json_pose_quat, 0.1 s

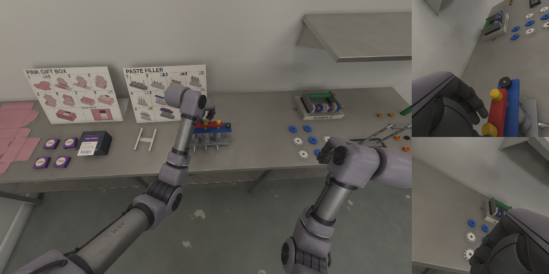R 562 -291 262, 0 0 -100, 100 0 0, 0, tips 14 39 124, 21 49 125, 5 49 124, -11 41 60, -27 38 55. L 648 158 197, 0 0 -100, -85 53 0, 22, tips 15 -28 124, 22 -66 125, 5 -66 125, -11 -40 64, -27 -38 57. Base. Head 18 59. Camera 225 21 775, 50 16 -85, 31 -95 0
{"right": {"position": [0.562, -0.291, 0.262], "rotation": [0.001, 0.707, 0.707, -0.001], "gripper": 0.000, "thumb": [0.014, 0.039, 0.124], "index": [0.021, 0.049, 0.125], "middle": [0.005, 0.049, 0.124], "ring": [-0.011, 0.041, 0.060], "little": [-0.027, 0.038, 0.055]}, "left": {"position": [0.648, 0.158, 0.197], "rotation": [0.000, -0.487, 0.874, 0.000], "gripper": 0.022, "thumb": [0.015, -0.028, 0.124], "index": [0.022, -0.066, 0.125], "middle": [0.005, -0.066, 0.125], "ring": [-0.011, -0.040, 0.064], "little": [-0.027, -0.038, 0.057]}, "base": [0.000, 0.000, 0.000], "head": [0.311, 1.022]}

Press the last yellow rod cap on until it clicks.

{"right": {"position": [0.561, -0.291, 0.262], "thumb": [0.014, 0.042, 0.122], "index": [0.021, 0.052, 0.125], "ring": [-0.011, 0.041, 0.061]}, "left": {"position": [0.648, 0.157, 0.202], "rotation": [0.000, -0.486, 0.874, 0.000], "gripper": 0.018, "thumb": [0.015, -0.032, 0.124], "index": [0.022, -0.062, 0.125], "middle": [0.005, -0.062, 0.125], "ring": [-0.012, -0.040, 0.066], "little": [-0.027, -0.038, 0.059]}, "head": [0.309, 1.022]}
